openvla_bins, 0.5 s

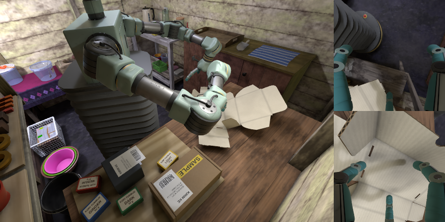R 230 8 811, 7 73 69, 21 -68 70, 116, tips 0 -66 146, 58 33 147, -57 33 147. L 213 -215 1073, -24 68 70, 14 -69 71, 142, tips 0 93 140, 80 -46 140, -80 -46 140. Base. Camera 1435, -6 -73 -68

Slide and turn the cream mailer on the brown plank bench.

126 139 119 130 145 144 168 128 136 128 122 124 128 134 124 128 93 146 113 127 108 111 255 128 128 128 128 128 128 128 128 128 128 128 128
